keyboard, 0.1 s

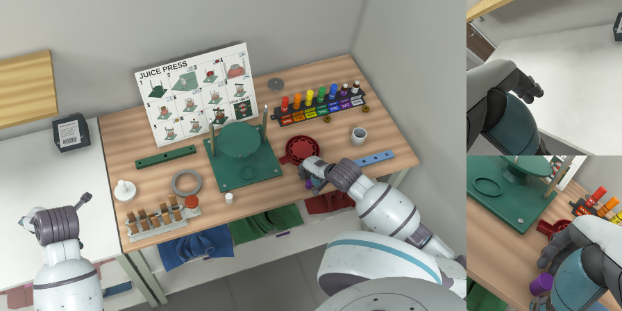R 262 1373 752, 0 100 0, -41 0 91, 45, tips 21 25 153, 34 91 154, 9 91 154. L -511 1113 448, 0 100 0, 91 0 -41, 119, tips 21 14 152, 30 -130 154, 6 -130 154. Base. Camera 1406, -1 84 54, 100 1 0

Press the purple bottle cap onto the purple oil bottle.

R> x7 thumb 0 3 0 index 0 -4 0 middle 0 -3 0
